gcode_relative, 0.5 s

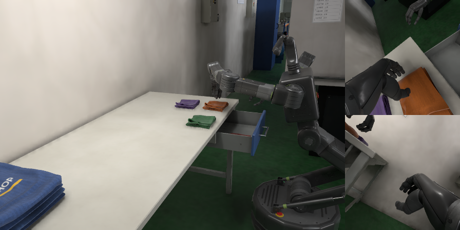R 367 -470 739, 71 2 -71, 71 0 71, 34, tips 15 22 124, 21 72 126, 4 72 125, -12 71 122, -27 74 109. L 555 -116 864, -1 20 -98, -2 98 20, 45, tips 15 -17 124, 21 -77 125, 4 -77 125, -13 -77 122, -28 -78 109. Base. Camera 67 1734 1405, 39 -86 -33, -92 -40 -3

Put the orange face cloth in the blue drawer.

T1 G91 G1 X0.0 Y0.0 Z0.0 A0.0 B0.0 C0.0 S34.6
T2 G91 G1 X-1.0 Y-2.0 Z-31.5 A0.1 B0.1 C0.5 S44.6
